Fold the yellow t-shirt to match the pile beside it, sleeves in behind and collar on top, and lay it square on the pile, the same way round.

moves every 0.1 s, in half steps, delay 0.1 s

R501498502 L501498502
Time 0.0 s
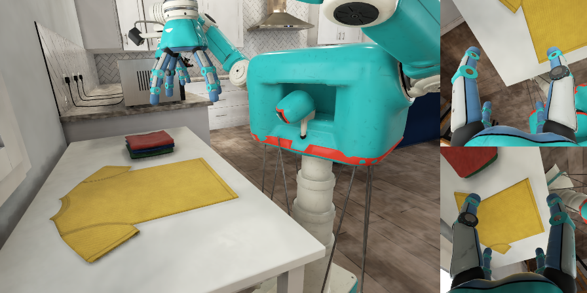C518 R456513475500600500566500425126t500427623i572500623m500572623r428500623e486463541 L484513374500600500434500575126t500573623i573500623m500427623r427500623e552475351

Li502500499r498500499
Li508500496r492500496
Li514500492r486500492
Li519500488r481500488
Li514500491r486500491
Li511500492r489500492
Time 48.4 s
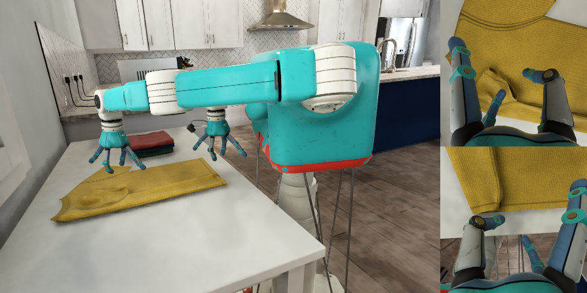C518 R494574452500600499547500588043t500472623i596500608m500528623r404500608e471528520 L413574439488599505521498598044t500529623i590500614m500472623r406500611e472512388

R462482530500510500500 L521474493498506497500
R454482537500510500500 L526474490498508497500
R446482544500512500500 L532476487497508495500
R439482550500514500500 L533478486498510492500
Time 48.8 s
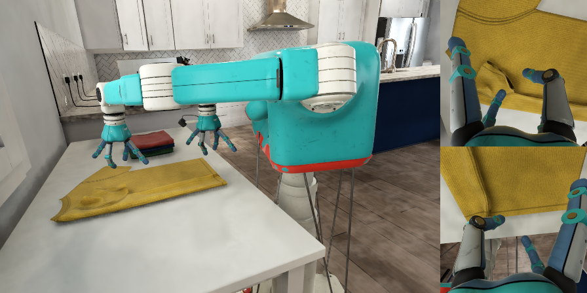C518 R487571457500600500552500585043t500472623i596500608m500528623r404500608e472525529 L416569438491600504524499597044t500529623i590500614m500472623r406500611e471509382

R432484554500516500500 L535478485498512492500
R428484556500516500500 L537480484496512493500
R426484560500516500500 L540482485496512493500
R424484561501516502500 L540484489497512495500
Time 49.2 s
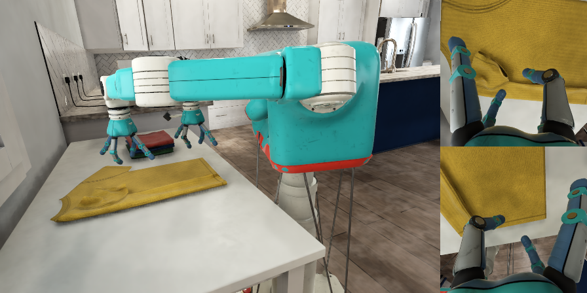C518 R471568470501600499562500578043t500472623i596500608m500528623r404500608e476521542 L424565434496600502533499594044t500529623i590500614m500472623r406500611e470506375

R424486561501516502500 L541490491498514497500
R426486557500514500500 L541494495498514497500
R432488554500514500500 L541496500499514498500
R434488550499512503500 L541496504500514500500
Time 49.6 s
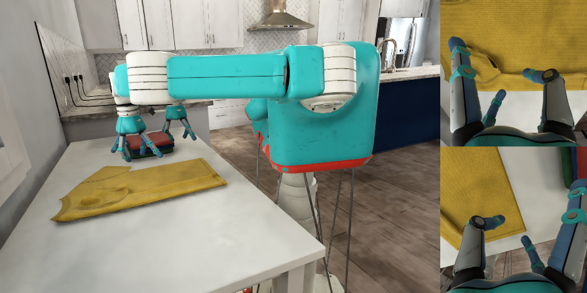C518 R454566483501600500571500570043t500472623i596500608m500528623r404500608e480517551 L433563432500600500542500591044t500529623i590500614m500472623r406500611e470504369

R442490544499508503500 L546496509501516497500
R452490538500506500500 L551496513501518497500
R462492530500506500500 L555498517500518500500
R471492523 L558498522500518500500
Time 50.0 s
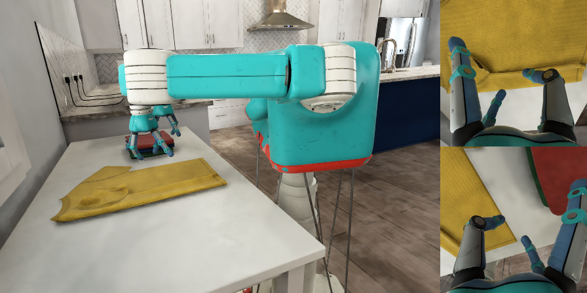C518 R442564492500600500575500566043t500472623i596500608m500528623r404500608e482515553 L441563433501600500551499586044t500529623i590500614m500472623r406500611e470503366

R477492520 L560498526500520500500
R480494518 L563496527500522500500
R481496515 L564496528500522500500
R483494514 L564498533500520500500
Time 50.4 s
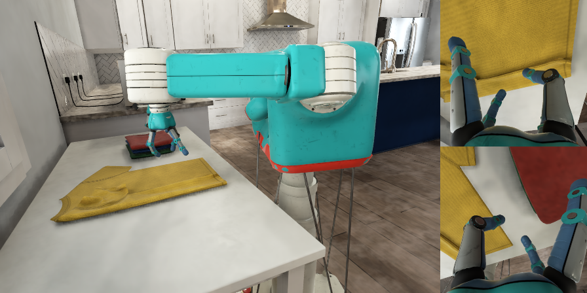C518 R435563498500600500577500564043t500472623i596500608m500528623r404500608e482514553 L456563439500600500565500576044t500529623i590500614m500472623r406500611e470503368

R484494513 L565498535500520500500
R486496512 L564496533500522500500
R487496510 L564496533500522500500
R489496509 L561498532500520500500
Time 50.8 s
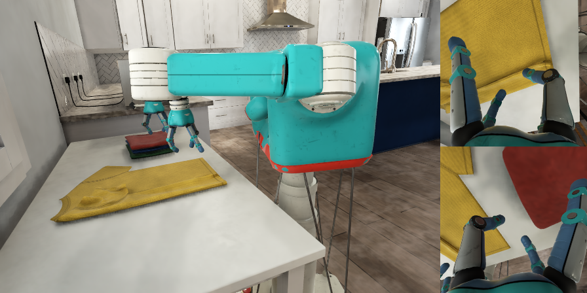C518 R431563501500600500577500564043t500472623i596500608m500528623r404500608e482514553 L470563446500600500576500564044t500529623i590500614m500472623r406500611e470502373

R492496507 L558498534500520500500
R494496506 L557498532500520500500
R496494505 L554498532500518500500
R496496505 L552498531500516500500
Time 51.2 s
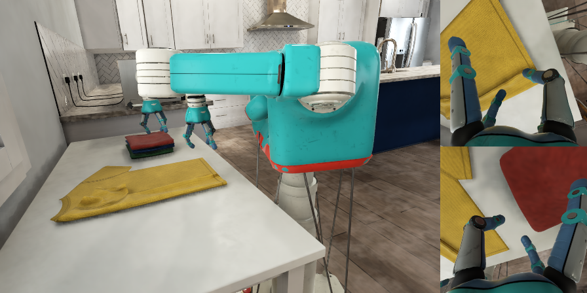C518 R429563503500600500577500564043t500472623i596500608m500528623r404500608e481514552 L482563453500600500585500552044t500529623i590500614m500472623r406500611e471502382

R497496504 L548496528500514500500
L540496523500514500500
L526498513
hold
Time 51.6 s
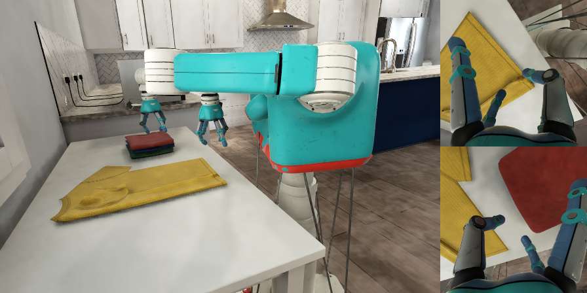C518 R428563503500600500577500564043t500472623i596500608m500528623r404500608e481513552 L491563459500600500590500543044t500529623i590500614m500472623r406500611e473502389

hold
hold
hold
hold
B500500496
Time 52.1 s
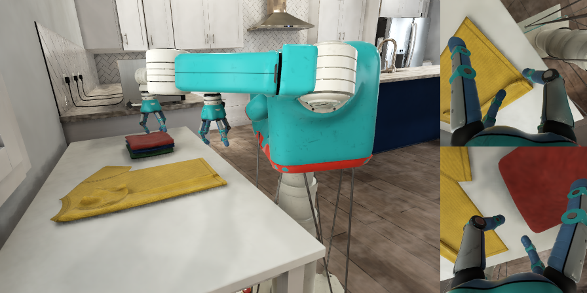C518 R428563503500600500577500564043t500472623i596500608m500528623r404500608e481513552 L493563460500600500591500541044t500529623i590500614m500472623r406500611e473502390

B499500489
B498500479
R504496503 B498499470
B498498462
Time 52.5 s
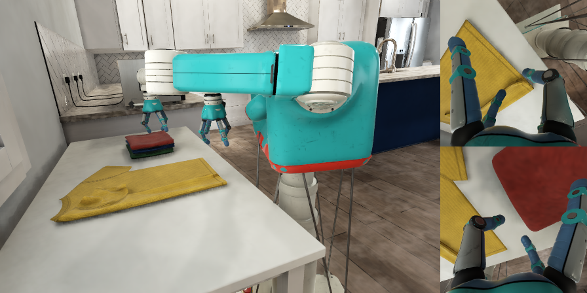C518 R429563506500600500578500563043t500472623i596500608m500528623r404500608e485513554 L494563461500600500592500539044t500529623i590500614m500472623r406500611e472502392

R501498502 L501498502 B497497454
L499498503500502500500 B497496448
B496494441
R501498502 B496492435
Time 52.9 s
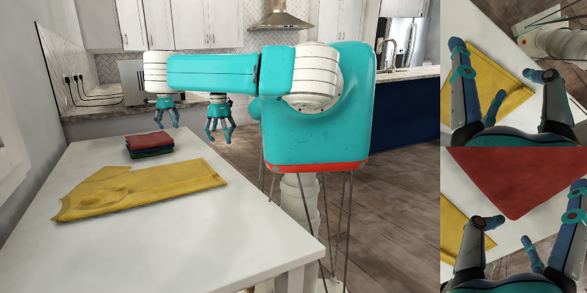C518 R441563522500600500586500551043t500472623i596500608m500528623r404500608e501513561 L499563468500600500597500526044t500529623i590500614m500472623r406500611e468502402

B496490428
L503498501 B495488423
B496486418
B497483412
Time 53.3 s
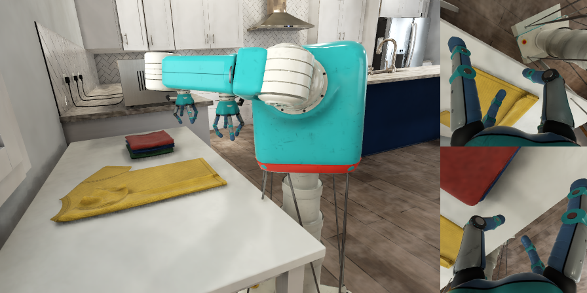C518 R460563540500600500594500535043t500472623i596500608m500528623r404500608e527513568 L507563477500600500600500507044t500529623i590500614m500472623r406500611e464502418

B497481413
R500498500 B497478417
B497475417
R503498501 L503498501 B497472421
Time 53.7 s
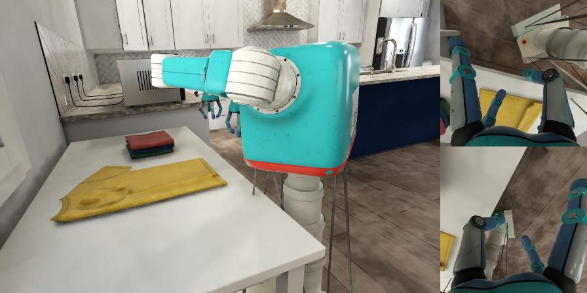C518 R490563559500600500600500510043t500472623i596500608m500528623r404500608e562513569 L519563486500600500598500481044t500529623i590500614m500472623r406500611e463502440

B496469426
B495466427
B495463432
B495461433
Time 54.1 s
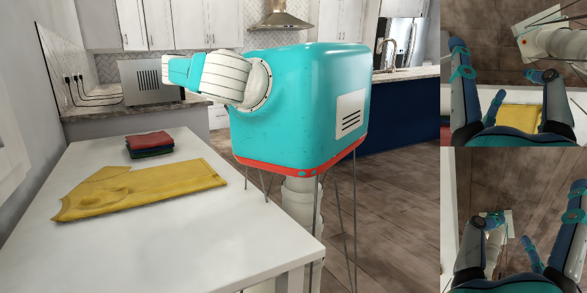C518 R520563570500600500599500486043t500472623i596500608m500528623r404500608e592513563 L531563492500600500591500459044t500529623i590500614m500472623r406500611e466502460

B496460433
R507496501 B505502522
R501498502 B512506553
B507505536
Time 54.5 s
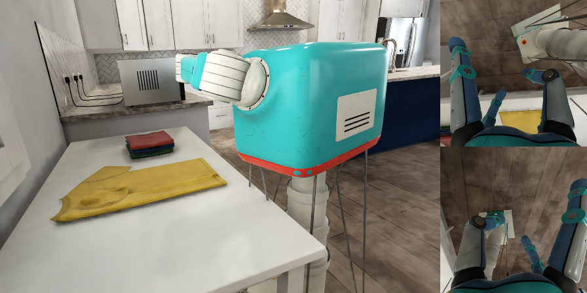C518 R537562572498600500598502479042t500472623i596500608m500528623r404500608e604513560 L542562493498600500588502452044t500529623i590500614m500472623r406500611e471502467

hold
R545482486
hold
hold
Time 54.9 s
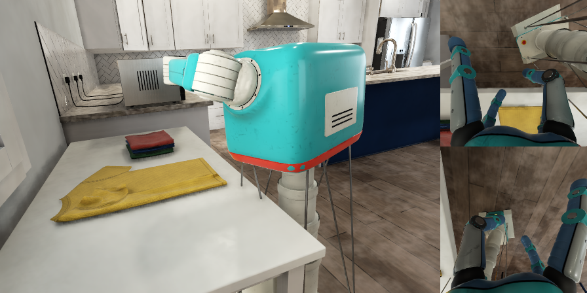C518 R522565574501600499599499485042t500472623i596500608m500528623r404500608e596513564 L532564496501600499591499458043t500528623i590500614m500472623r406500611e467501463

hold
hold
hold
hold
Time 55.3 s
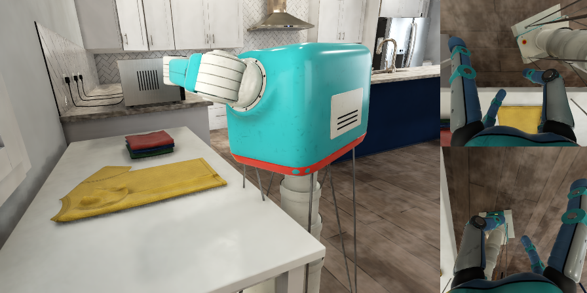C518 R521564572501600499599499485042t500472623i596500608m500528623r404500608e594514563 L531563494501600500591499458043t500528623i590500614m500472623r406500611e466502462

hold
hold
hold
hold
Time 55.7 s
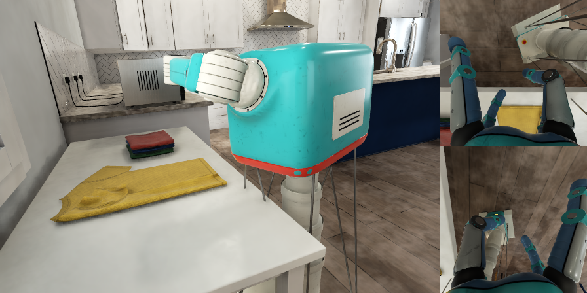C518 R521563571500600499599500485042t500472623i596500608m500528623r404500608e594513563 L532563493500600500591500458043t500528623i590500614m500472623r406500611e467502462

hold
hold
B500500501
B500500504
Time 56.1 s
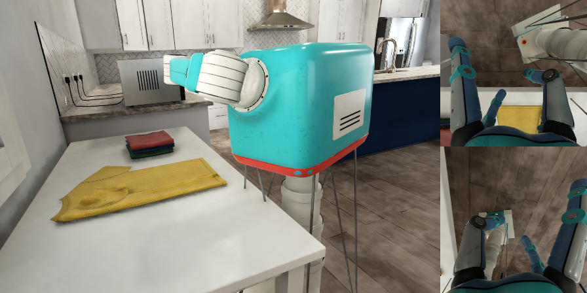C518 R522563571500600500599500485042t500472623i596500608m500528623r404500608e594513563 L532563493500600500591500458043t500528623i590500614m500472623r406500611e467502462

B501500508
B501500510
B500500509
B500500499
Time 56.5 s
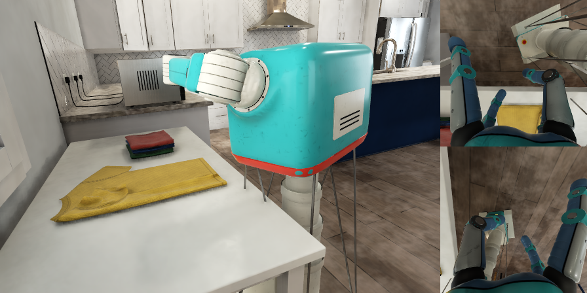C518 R519563571500600500599500487042t500472623i596500608m500528623r404500608e592513564 L531563493500600500592500460043t500528623i590500614m500472623r406500611e466502461

B500501505
B500501521
R499498498 B500501540
B500502553
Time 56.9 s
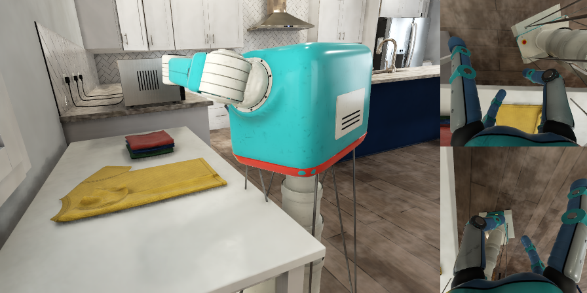C518 R516563570500600500599500490042t500472623i596500608m500528623r404500608e588513565 L530563492500600500593500463043t500528623i590500614m500472623r406500611e465502458

R497498499 L497498499 B500504562
B500506568
B500508570
B501510568
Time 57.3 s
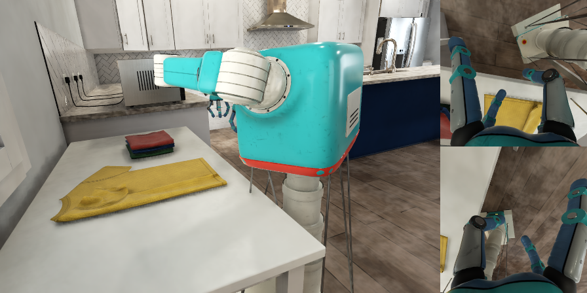C518 R492563561500600500600500508042t500472623i596500608m500528623r404500608e564513570 L520563487500600500598500480043t500528623i590500614m500472623r406500611e463502442

B501513563
R499498498 B500515555
B500517543
B501519533
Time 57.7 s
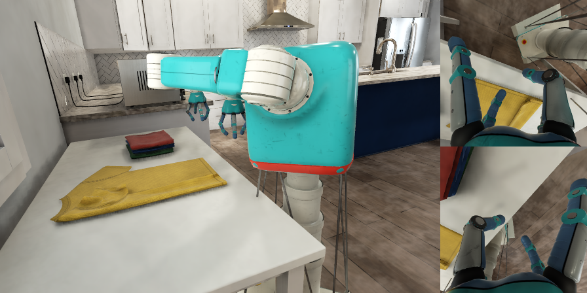C518 R469563548500600500596500527042t500472623i596500608m500528623r404500608e538513570 L510563480500600500600500499043t500528623i590500614m500472623r406500611e463502425

R503498501 B501521517
B497522502
B485523498
R509492500 L511496499 B469521511
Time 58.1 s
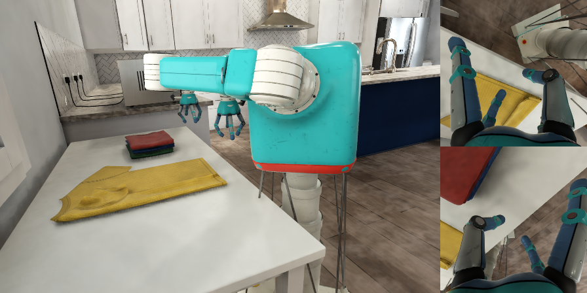C518 R464563544501600500595499531042t500472623i596500608m500528623r404500608e532514569 L508563479501600500600499503043t500528623i590500614m500472623r406500611e464502421

B456518524
B448516525
B445515525
B448515525
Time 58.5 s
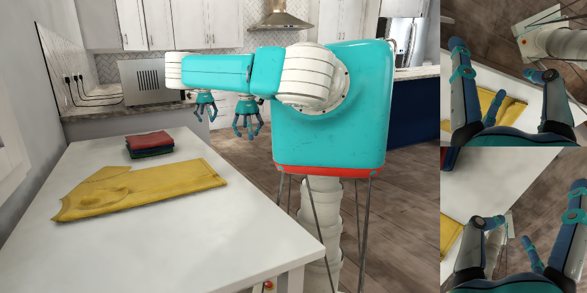C518 R483563540500600500596500529042t500472623i596500608m500528623r404500608e552513563 L526563473500600500600500501043t500528623i590500614m500472623r406500611e480502417

B455514525
B466513525
B481513525
hold
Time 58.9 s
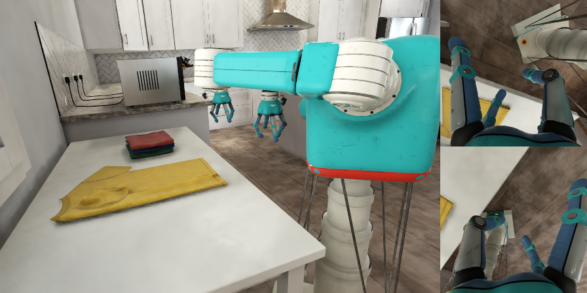C518 R501562533500600500596500528042t500472623i596500608m500528623r404500608e569513556 L544563466500600500600500501043t500528623i590500614m500472623r406500611e497502410

hold
R501498502 L501498502
hold
hold
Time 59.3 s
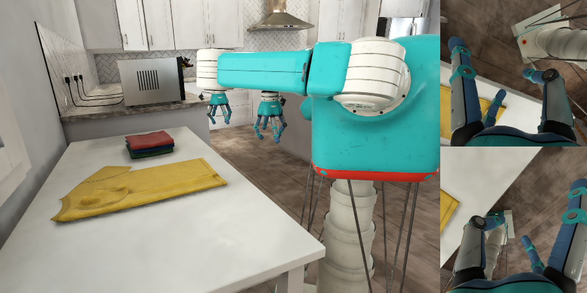C518 R497563529500600500595500533042t500472623i596500608m500528623r404500608e565513555 L542563464500600500600500505043t500528623i590500614m500472623r406500611e499502406

R500498500
hold
hold
hold
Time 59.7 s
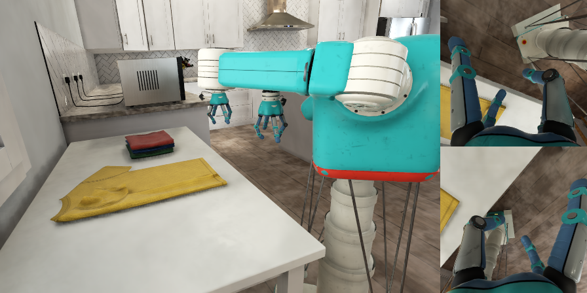C518 R497563528500600500594500533042t500472623i596500608m500528623r404500608e565513555 L542563464500600500600500505043t500528623i590500614m500472623r406500611e499502406

B500500500
B500500496
B500500487
B499500474
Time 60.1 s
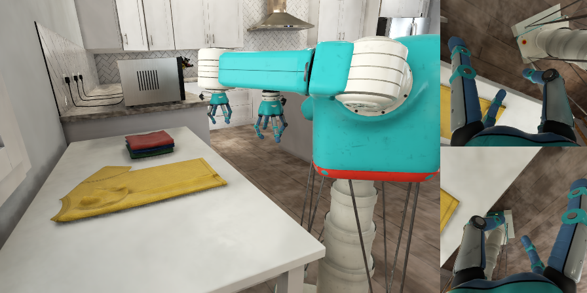C518 R497563528500600500594500533042t500472623i596500608m500528623r404500608e564513555 L542563464500600500600500505043t500528623i590500614m500472623r406500611e499502406

R505496502 B499499460
B500498452
L501498502 B500496444
B500495435
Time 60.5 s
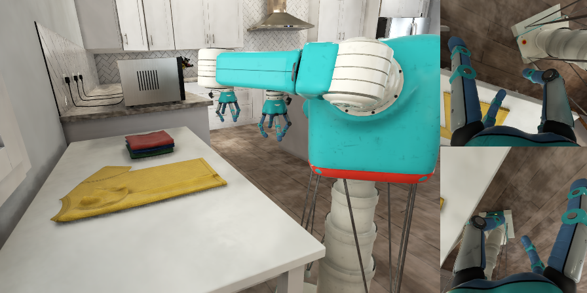C518 R509562537500600500597500523042t500472623i596500608m500528623r404500608e578513556 L547563468500600500600500495043t500528623i590500614m500472623r406500611e497502415

R503498501 B501493430
B501490428
R501498502 B501488426
B501486426
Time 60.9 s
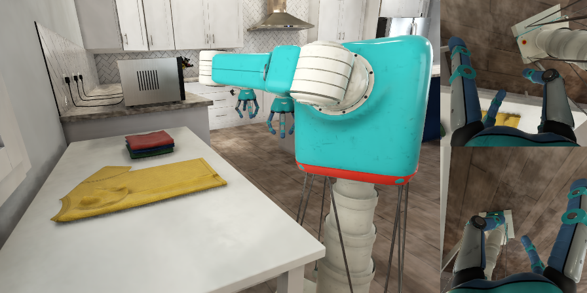C518 R533563551500600500600500502042t500472623i596500608m500528623r404500608e606513555 L557563475500600500597500474043t500528623i590500614m500472623r406500611e497502433

B501482432
B500479439
L500498500 B499477442
B499474448
